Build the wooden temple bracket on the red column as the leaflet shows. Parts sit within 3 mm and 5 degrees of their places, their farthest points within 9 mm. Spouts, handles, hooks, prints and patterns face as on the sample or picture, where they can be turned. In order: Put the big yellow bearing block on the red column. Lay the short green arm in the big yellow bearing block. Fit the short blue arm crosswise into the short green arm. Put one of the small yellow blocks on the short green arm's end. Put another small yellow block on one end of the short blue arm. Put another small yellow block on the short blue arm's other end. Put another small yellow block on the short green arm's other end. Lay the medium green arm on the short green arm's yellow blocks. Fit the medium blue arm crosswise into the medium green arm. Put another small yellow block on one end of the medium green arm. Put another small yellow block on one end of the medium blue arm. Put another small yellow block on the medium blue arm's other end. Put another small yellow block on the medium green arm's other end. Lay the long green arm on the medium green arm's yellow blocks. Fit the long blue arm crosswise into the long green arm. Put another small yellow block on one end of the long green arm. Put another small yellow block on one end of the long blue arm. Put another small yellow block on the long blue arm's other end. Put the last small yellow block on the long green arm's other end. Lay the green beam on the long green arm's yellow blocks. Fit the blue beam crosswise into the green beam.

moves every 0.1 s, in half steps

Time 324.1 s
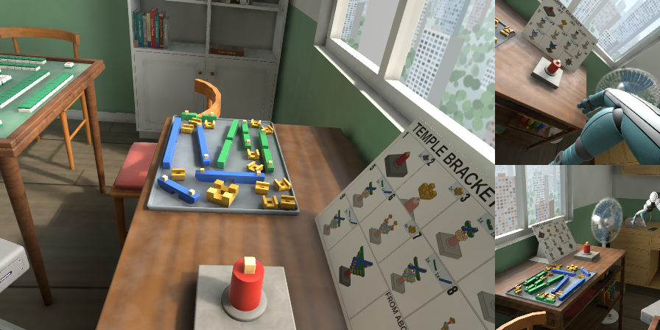C531 R419547336500600500595500468081t513490603i518589604m503590605e347555372

R501500498
B503502502
B509507509
B519515518
B528523527
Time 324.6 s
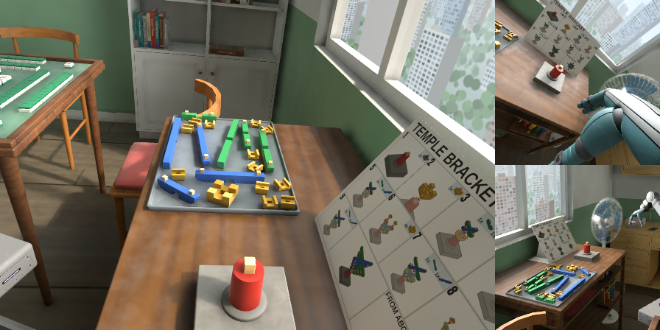C531 R426547341500600500596500471081t513490603i518589604m503590605e351555374

B536529535
B543535542
B548539546
B551542549
B552543551
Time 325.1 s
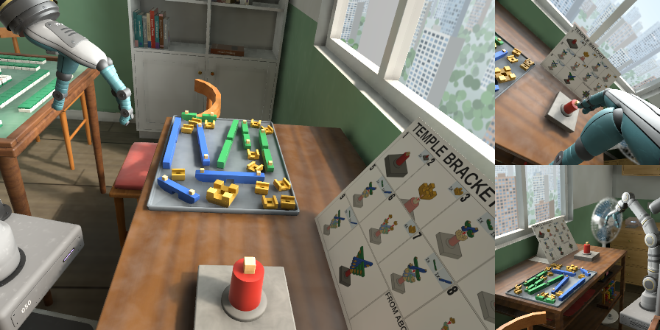C531 R460547369500600500599500487081t513490603i518589604m503590605e379555388

B551543551
B549541549
B545537544
B540532539
B533527532
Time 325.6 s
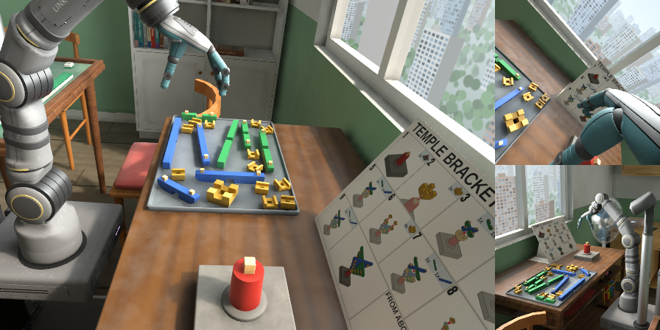C531 R489547402500600500600500503081t513490603i518589604m503590605e406555409

B525520524
B516512515
hold
hold
hold
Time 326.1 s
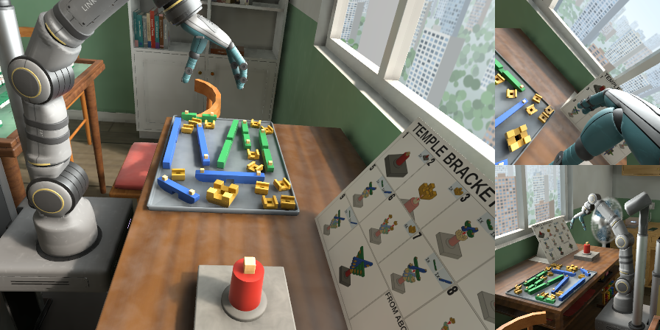C531 R494547410500600500600500507081t513490603i518589604m503590605e414555416

hold
hold
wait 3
Re490490501
hold
Re479480500
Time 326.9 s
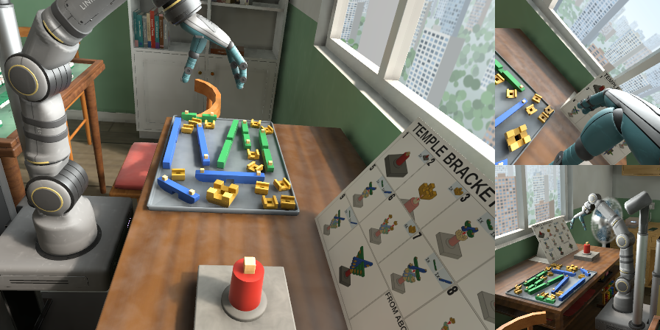C531 R494547410500600500600500506081t513490603i518589604m503590605e413554416

Re477478500
R503502499e475472499
R501502498e474472501
Re474470501
Re474468501
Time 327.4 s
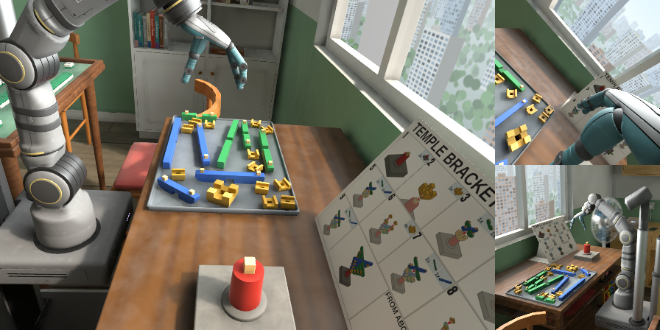C531 R494548410500600500600500507081t513490603i518589604m503590605e408549416

Re472464500
Re472462500
Re472460500
Re472458500
Re472456500
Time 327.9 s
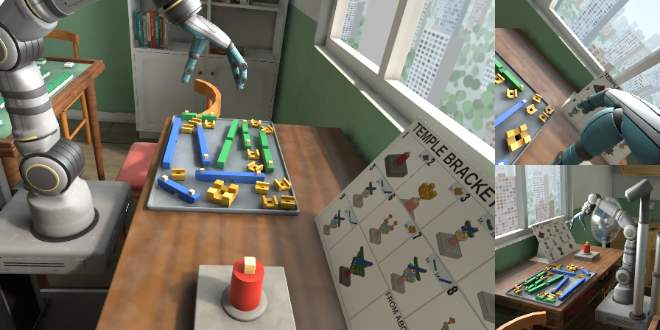C531 R494548410500600500600500507081t513490603i518589604m503590605e402541416

Re474454501
Re475452499
Re477452500
Re479452500
Re481452501
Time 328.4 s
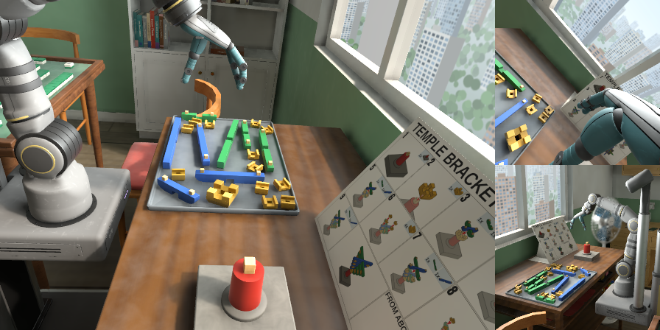C531 R494548410500600500600500507081t513490603i518589604m503590605e397530416

Re481452501
Re484452500
Re484452500
Re487452499
Re488452500
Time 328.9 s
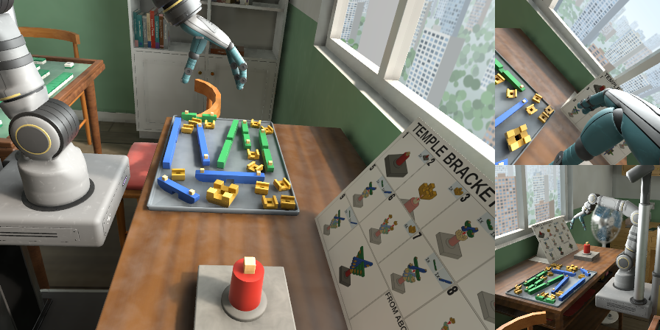C531 R494548410500600500600500507081t513490603i518589604m503590605e393520416

Re488452500
Re491452499
Re493452500
Re493452500
Re496450500
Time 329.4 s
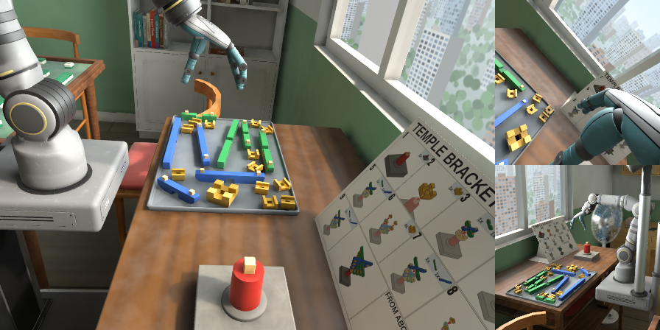C531 R494548410500600500600500507081t513490603i518589604m503590605e391510416

Re496448500
Re497448498
Re498448499
Re500448500
Re503448499
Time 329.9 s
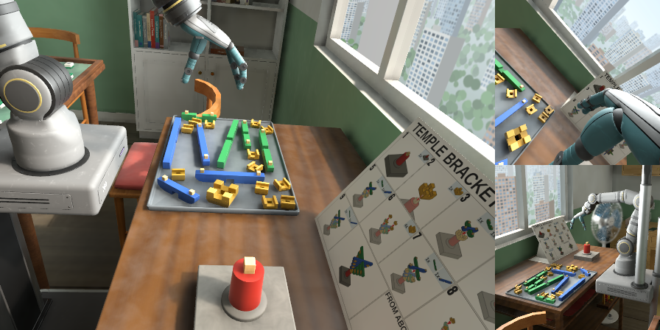C531 R494548410500600500600500507081t513490603i518589604m503590605e391499416

Re503448499
Re504448498
Re505450499
Re505456499
Re505464499
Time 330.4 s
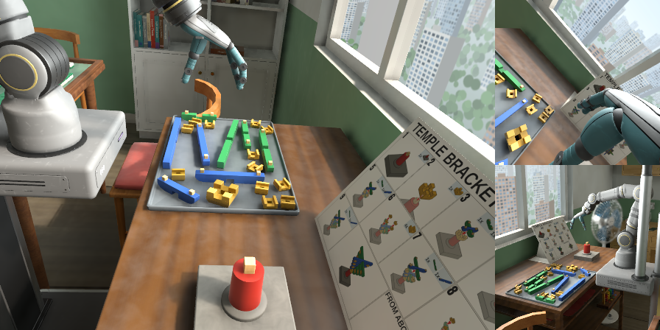C531 R494548410500600500600500507081t513490603i518589604m503590605e392488415

Re505470499
Re505472499
R501498498e505476499
Re504478500
hold
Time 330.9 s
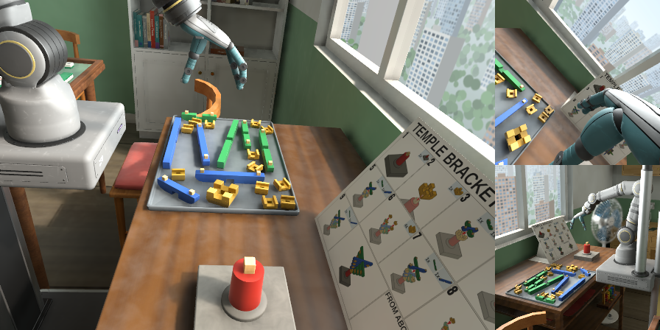C531 R494548410500600500600500507081t513490603i518589604m503590605e393482415

hold
R502498501e501492498
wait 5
Ri501500500
Rm501500500
Ri502500500m502500500
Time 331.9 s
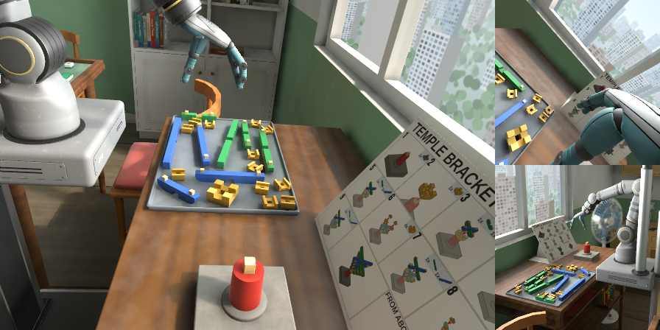C531 R494547410500600500600500507081t513490603i518589604m504590605e393480415

hold
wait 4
R513516501m500499500
R527536502t500502501i500495501m500497500
R544562505t500508501i500492501m500492500
R554580506500502500500t500511501m500490500
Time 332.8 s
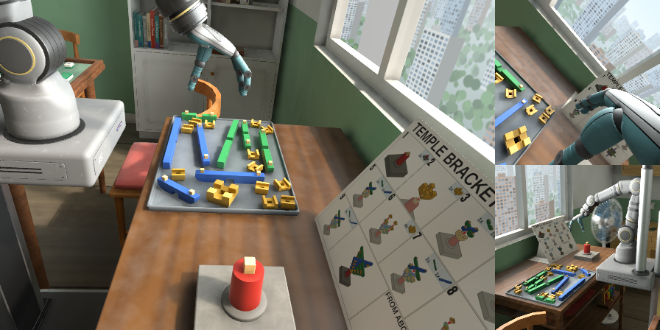C531 R496551411500600500600500507081t513490604i520586605m505588605e399479415

R558596508500508500500t500504501i500495500m500495500
R557608510500514500500t500502500i500497500m500496500
R549616511500524500500t500501500
R539620513500534500500
R519618516500538500500t500501499
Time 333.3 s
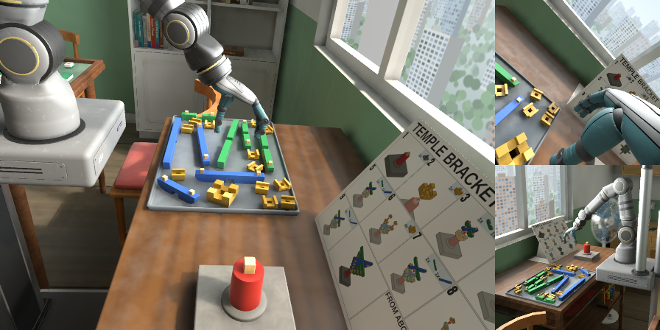C531 R508575413499600500600501494068t513499605i520579605m505579605e422479418

R501614519499538497500t500501500i500498500m500498500
R484608516499536497500i500499500m500499500
R474600513499534497500t500501500
R474586508498528499500
R480570507498520499500
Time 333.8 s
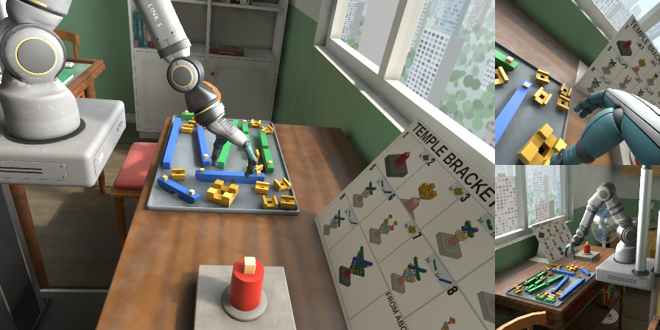C531 R506598417500600500595500468065t513500605i520578605m505578605e437487435

R486544504
R493522500500506500500
hold
hold
hold
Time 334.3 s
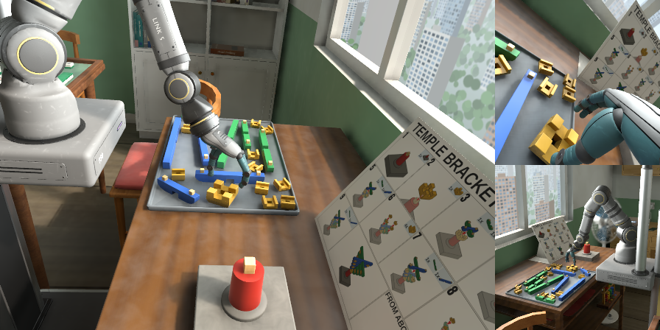C531 R504604417500600500593500463065t513500605i520578605m505578605e441491440

R495516497500498500500
R490534494500496500500
R490548494
R495550497t500502500i500498500m500497500
R500540500t500505500i500495500m500495500
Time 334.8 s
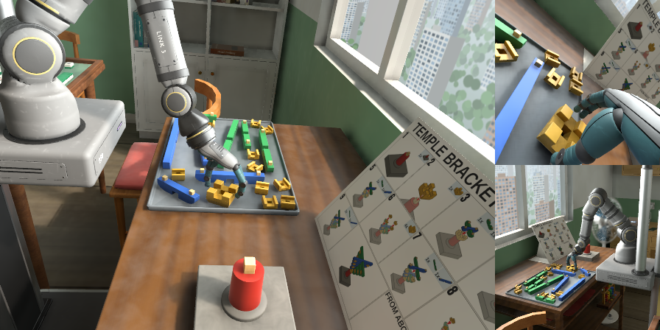C531 R503612417500600500594500465063t513501605i520577605m505576605e446494439

R500528500m500495500
Rt500504500i500495500m500495500
Rt500504500i500495500m500495500
R501500498t500504500i500495500m500495500
R501500498t500501500i501500500m500499500
Rt500511500i500496500m500496499
Rt501521498i499492499m500492498
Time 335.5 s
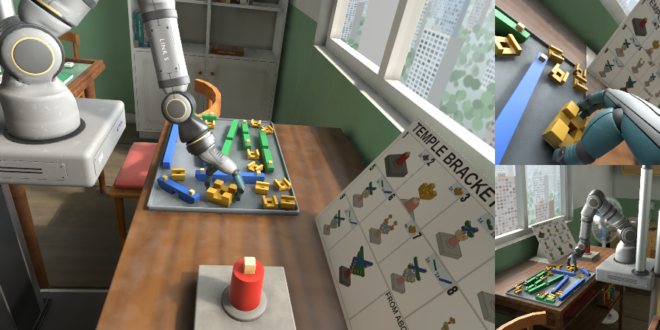C531 R503614417500600500594500465052t513506605i520571605m505571605e449497440

Rt501527496i499488499m500488497
R501488498
R501466498t501526496i499486499m500486498
R503438490
R504412477
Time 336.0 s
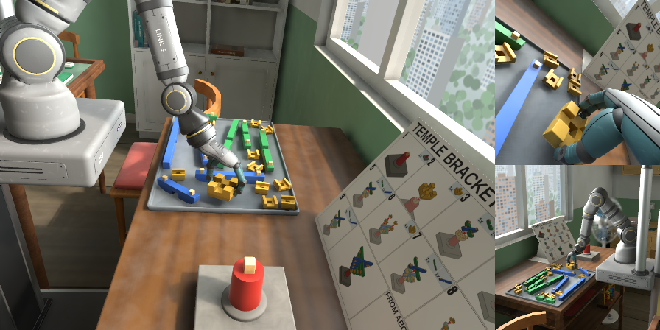C531 R503610416500600500594500465051t513507605i520570605m506570605e445493439

R508398454
R512396433
R516406414502500501500
R517418403
R519430397
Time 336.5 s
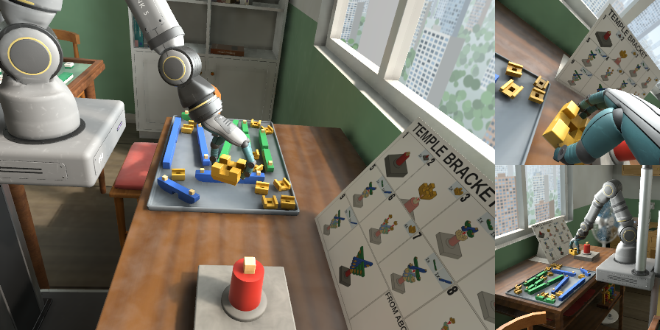C531 R506588400500600501594500465050t513507605i520570606m506570606e432482424

R518440399
R518446402
R520450398500496500500e488500442
R522454392500492500500
R523456386500482500500
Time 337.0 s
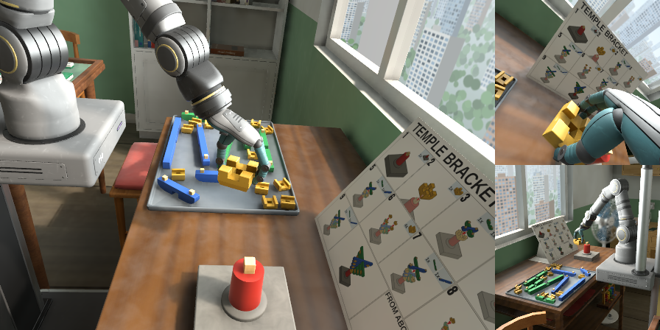C531 R510576379499600500595501468050t513507605i520570606m506570606e428481410

R523458379501472498500t503526496m499487497
R522464372501464498500
R524472368501462498500
R522492372499462497500
R521516382499464497500
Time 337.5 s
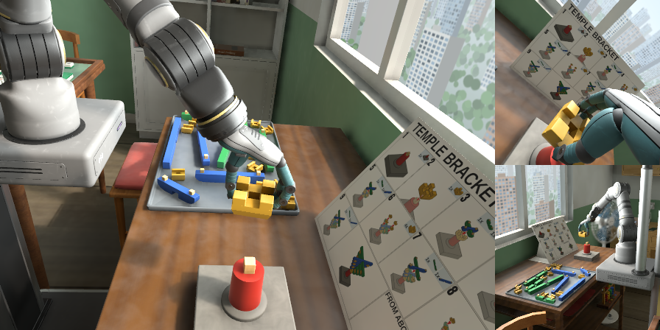C531 R515570355500600501600500490051t514507605i520570606m505570605e431487392

R514538409498470499500
R510550443498478499500
R505544475500488500500t500526495
R502526492500494500500
hold
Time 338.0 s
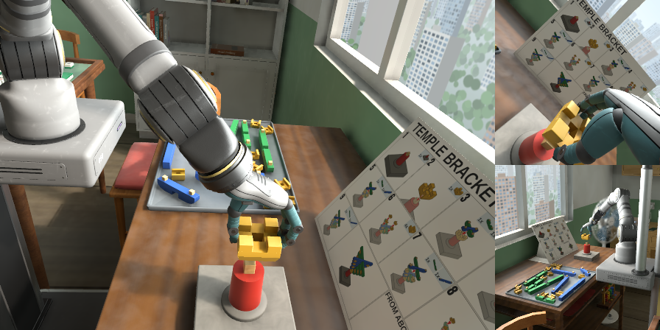C531 R517579342500600501600500506050t513507604i520570606m505570605e436497380

hold
hold
R496512500498500499500
R491524499498498496500
R491532499
R494530499
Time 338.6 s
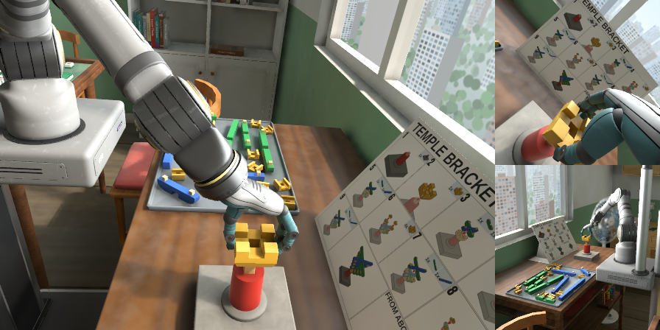C531 R516582342502600500600498507050t513507604i520570606m505570605e435498378

R498524499
R500520500
R502518501
R502516501
R502516501
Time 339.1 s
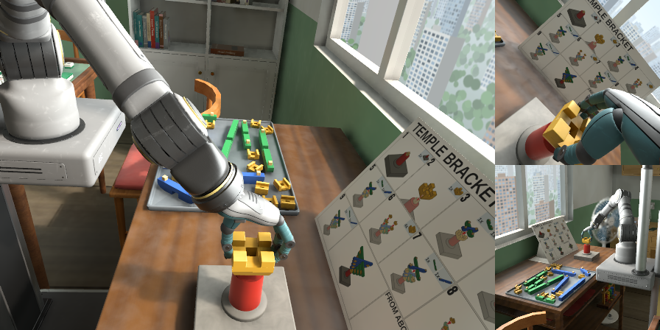C531 R516586342502600500600498507050t513507604i520570606m505569605e435499377

hold
hold
hold
hold
R502514501493500500500
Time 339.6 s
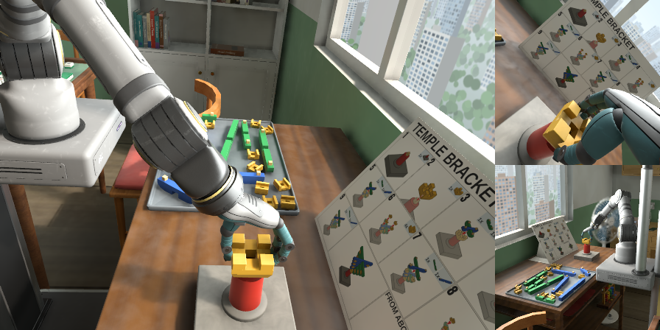C531 R516587342502600500600498507050t513506604i520569606m505569605e435500376

R502520501488500500500
R501526503
R502528501
hold
hold
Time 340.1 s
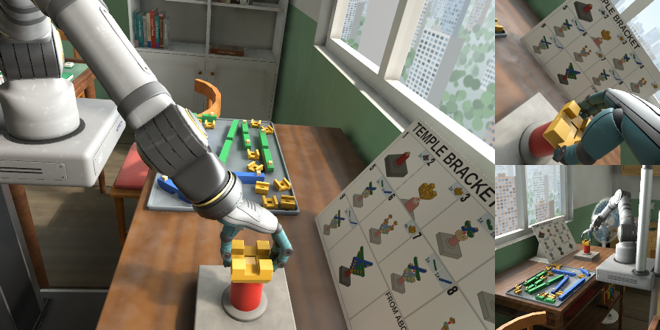C531 R516590342502600495600498507050t513506604i520569606m505569605e436500376

hold
R503506499
R503500499t500520498i499491499m500491498
Rt500507500i500497500m500497500
Rt500499500i500501500m500501500
R501500498t500499500
Rt500499500i500502500m500502500
